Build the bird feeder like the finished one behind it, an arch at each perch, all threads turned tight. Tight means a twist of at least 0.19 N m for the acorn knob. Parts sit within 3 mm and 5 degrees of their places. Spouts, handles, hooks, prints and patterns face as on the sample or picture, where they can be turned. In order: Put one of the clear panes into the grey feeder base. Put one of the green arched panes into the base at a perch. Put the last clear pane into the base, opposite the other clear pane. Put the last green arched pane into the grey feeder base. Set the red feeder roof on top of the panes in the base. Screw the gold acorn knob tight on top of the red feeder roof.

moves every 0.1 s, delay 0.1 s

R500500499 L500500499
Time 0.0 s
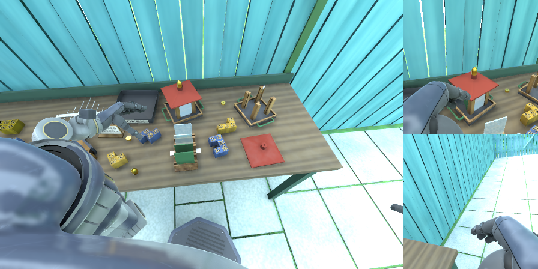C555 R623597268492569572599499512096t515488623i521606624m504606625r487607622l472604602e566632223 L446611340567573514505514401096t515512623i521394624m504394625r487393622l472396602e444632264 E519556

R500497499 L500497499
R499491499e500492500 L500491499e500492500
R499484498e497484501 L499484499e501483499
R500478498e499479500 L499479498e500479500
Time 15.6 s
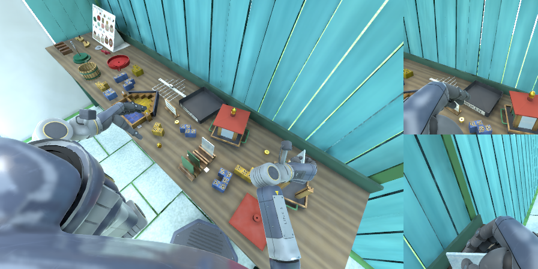C555 R597642318545556569588488453000t517543621i521558624m505557624r488560622l472577609e552633219 L446611340567573514504514401096t515512623i521394624m504394625r487393622l472396602e445632264 E519556

R503502500
hold
hold
R500503499500500498500
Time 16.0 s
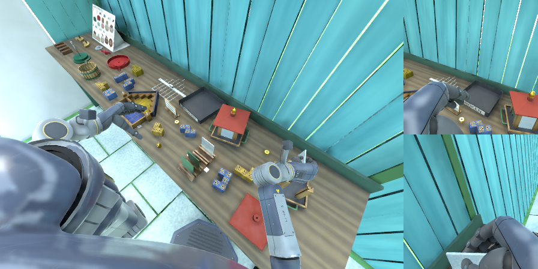C555 R599643319545557569587488453000t517543621i521558624m505557624r488560622l472577609e552633220 L446611340567573513504514401096t515512623i521394624m504394625r487393622l472396602e445632264 E519556

R499507501500500496500
R499508501500500495500
R500506501500501496500
R500503500
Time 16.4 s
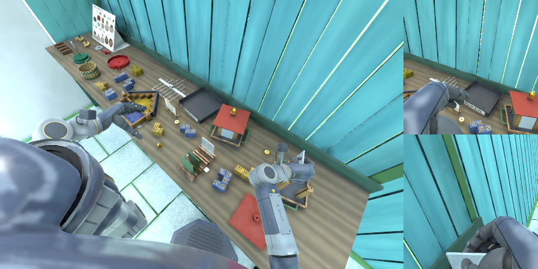C555 R599646319549554569586483452000t517543621i521558624m505557624r488560622l472577609e552633220 L446611340567573514505514401096t515512623i521394624m504394625r487393622l472396602e445632264 E519556

R500500499500500499500
hold
hold
hold
R500500499499499499500
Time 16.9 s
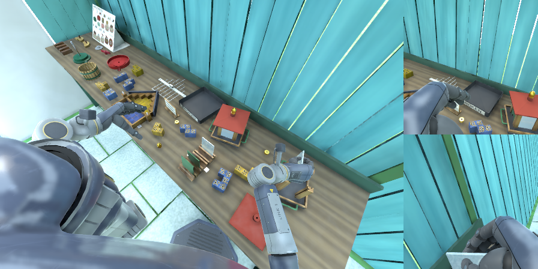C555 R599647320550553568586481452000t517543621i521558624m505557624r488560622l472577609e553633221 L446611340567573514504514401096t515512623i521394624m504394625r487393622l472396602e445632264 E519556

hold
R500501498
R500502498
R500502499
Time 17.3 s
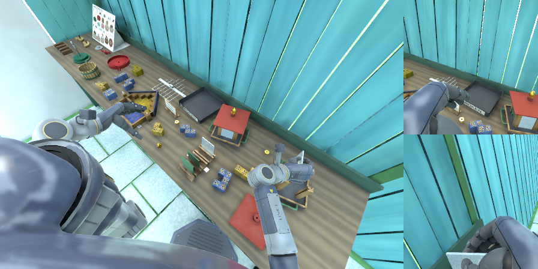C555 R598647320550554568586480453000t517543621i521558624m505557624r488560622l472577609e553633220 L446611340567573513504514401096t515512623i521394624m504394625r487393622l472396602e445632264 E519556

R500504499
R500505499
hold
hold
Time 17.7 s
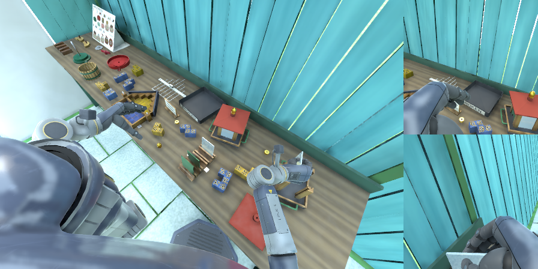C555 R598649320550554568586480453000t517543621i521558624m505557624r488560622l472577609e553633220 L446611340567573514504514401096t515512623i521394624m504394625r487393622l472396602e445632264 E519556

hold
R500513498
R501526499
R501534499
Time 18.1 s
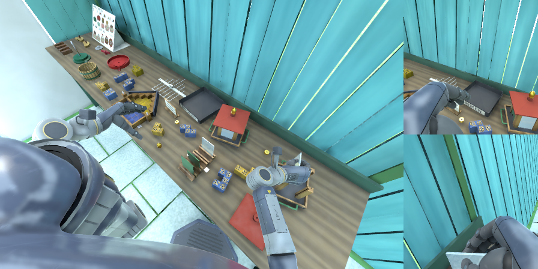C555 R598653319550554568586480453000t517543621i521558624m505557624r488560622l472577609e553633220 L446611340567573514504514401096t515512623i521394624m504394625r487393622l472396602e445632264 E519556

R500538499
R500537499
R500534499
R500527498
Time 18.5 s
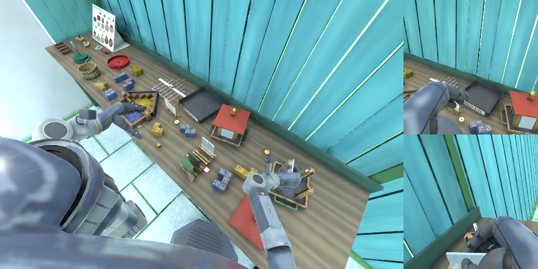C555 R599669320550553568586480453000t517543621i521558624m505557624r488560622l472577609e553633222 L446611340567573513505514401096t515512623i521394624m504394625r487393622l472396602e445632264 E519556

R500519498
R500513499
R500508499
hold
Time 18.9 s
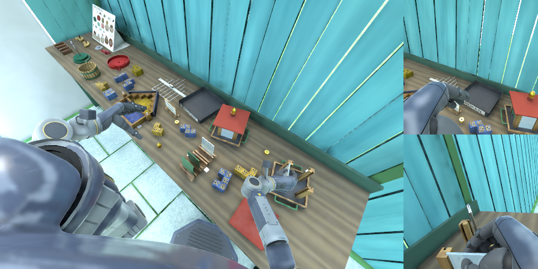C555 R599678320550553568586480453000t517543621i521558624m505557624r488560622l472577609e555633225 L446611340567573514504514401096t515512623i521394624m504394625r487393622l472396602e445632264 E519556

hold
Rt499497500i500502500m500503500r500503500
Rt498495500
Ri499502500m501503500
Rt499496501i499502500m501503500
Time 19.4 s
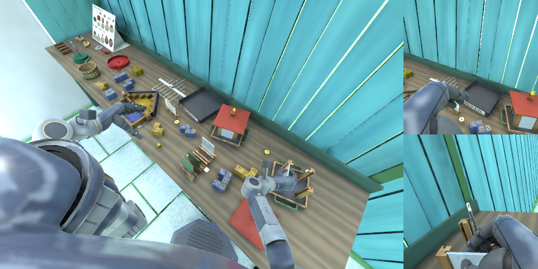C555 R599678320550554568586480453003t517541621i521560624m505559623r488562622l472577609e555633225 L446611340567573514505514401096t515512623i521394624m504394625r487393622l472396602e445632264 E519556

Rt499495501i500503500m500503500
Rt499494502i500502501m499502501
Rt499494502i501499500
Rt499495502i500498500m499500501
